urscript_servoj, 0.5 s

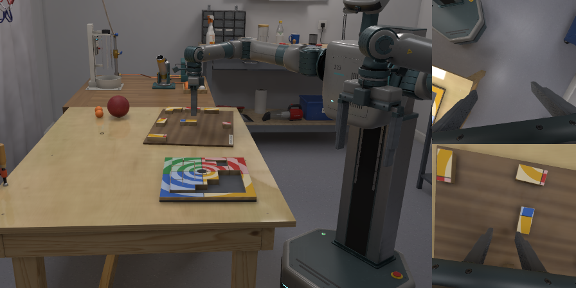R joints 87 95 -87 108 -89 90 50, 406 -624 91, 0 1 -100, -60 -80 -1, 53. L joints 110 58 -94 91 101 -103 34, 602 425 259, 0 0 -100, 0 100 0, 128. Torso joints 595. Base. Camera 1484 1032 620, -56 -76 -33, -81 58 2
servoj([1.5191, 1.6506, -1.5208, 1.8765, -1.5580, 1.5675, 0.8648]) # right
rq_move(150) # right
servoj([1.9285, 1.0058, -1.6443, 1.5894, 1.7682, -1.7940, 0.5998]) # left
rq_move(0) # left
set_torso([0.595])
set_base([0.000, 0.000, 0.0000])

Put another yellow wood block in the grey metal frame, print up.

servoj([1.5231, 1.7118, -1.5738, 1.7788, -1.5765, 1.5196, 0.7227]) # right
servoj([1.9305, 1.0039, -1.6438, 1.5863, 1.7691, -1.7972, 0.5989]) # left
set_torso([0.593])
set_base([0.000, 0.000, -0.0001])
